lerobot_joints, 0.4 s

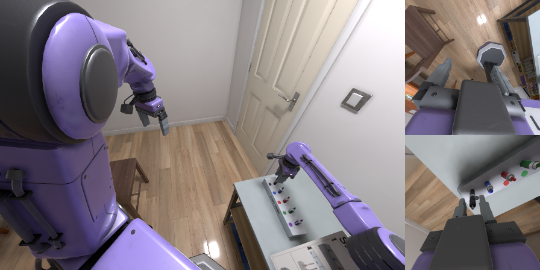R joints 73 11 102 45 -76 -101 138, 641 -114 121, 0 0 -100, -95 -30 0, 32. L joints 170 -14 -38 113 42 -81 -21, 382 411 422, 0 0 -100, 0 -100 0, 94. Torso joints 797. Base. Camera 122 43 759, 63 37 -68, 51 -86 0
{"right_j1.pos": 72.9, "right_j2.pos": 11.2, "right_j3.pos": 101.7, "right_j4.pos": 45.5, "right_j5.pos": -76.3, "right_j6.pos": -101.3, "right_j7.pos": 137.6, "right_grip.pos": 35, "left_j1.pos": 169.6, "left_j2.pos": -13.9, "left_j3.pos": -38.2, "left_j4.pos": 113.1, "left_j5.pos": 41.7, "left_j6.pos": -80.7, "left_j7.pos": -21.1, "left_grip.pos": 100, "t1.pos": 797.1, "forward.pos": 0.0, "left.pos": 0.0, "turn_left.pos": 0.0}

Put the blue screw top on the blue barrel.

{"right_j1.pos": 76.9, "right_j2.pos": 20.3, "right_j3.pos": 106.1, "right_j4.pos": 61.1, "right_j5.pos": -68.1, "right_j6.pos": -114.9, "right_j7.pos": 136.6, "right_grip.pos": 35, "left_j1.pos": 169.7, "left_j2.pos": -14.0, "left_j3.pos": -38.1, "left_j4.pos": 113.1, "left_j5.pos": 41.7, "left_j6.pos": -80.8, "left_j7.pos": -21.0, "left_grip.pos": 100, "t1.pos": 796.8, "forward.pos": 0.2, "left.pos": 0.0, "turn_left.pos": 0.0}
